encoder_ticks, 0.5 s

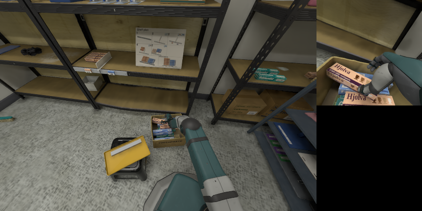R joints -45 81 70 -21 31, 541 516 211, -3 40 -91, 93 34 12, 58, tips 15 10 124, 21 83 125, 4 83 126. Torso joints 179. Base. Head 35 49. Camera 4 218 1129, 54 38 -75, 58 -81 0
1541,2975,2846,1815,2400,58,15,10,124,21,83,125,4,83,126,179,0,0,2048,2451,2601

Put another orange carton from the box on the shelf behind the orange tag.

1513,2993,2780,1851,2402,58,15,10,124,21,83,126,4,84,126,179,0,0,2048,2450,2601
